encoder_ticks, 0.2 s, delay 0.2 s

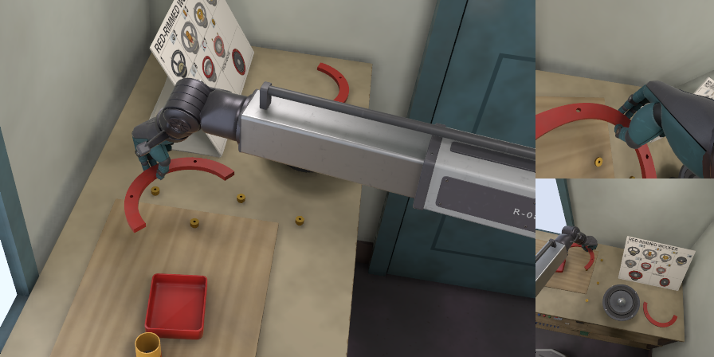R joints -2 88 261 -19 -60 33, 882 -8 147, -8 0 -100, 90 -44 -7, 18, tips 15 32 121, 23 64 123, 6 64 122, -8 28 65, -17 31 57. Torso joints 703. Base. Camera 383 818 1059, 23 -68 -70, -92 -37 7
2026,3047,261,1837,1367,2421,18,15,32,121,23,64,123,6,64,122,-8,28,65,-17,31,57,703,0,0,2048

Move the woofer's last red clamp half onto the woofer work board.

1965,3042,272,1866,1385,2367,3,17,49,115,22,55,120,5,56,119,-8,29,64,-16,31,58,703,0,0,2048
